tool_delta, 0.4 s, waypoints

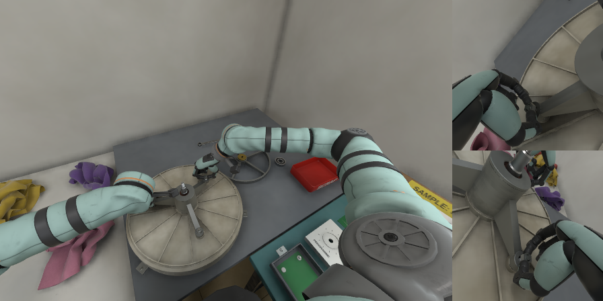R -50 494 386, 1 100 0, -100 1 3, 2, tips 14 28 90, 17 48 91, 6 37 56. L -210 492 294, 1 100 -1, 48 -1 -88, 2, tips 14 -28 89, 17 -48 91, 6 -36 55. Base. Head -30 38. Camera 560, 3 68 73, 100 -5 0

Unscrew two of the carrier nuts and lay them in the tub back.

R500501499498499430503t500498500i500501500m500500501 L501501499502499431503t500503500i501499500m500500501 B500500500 E499500
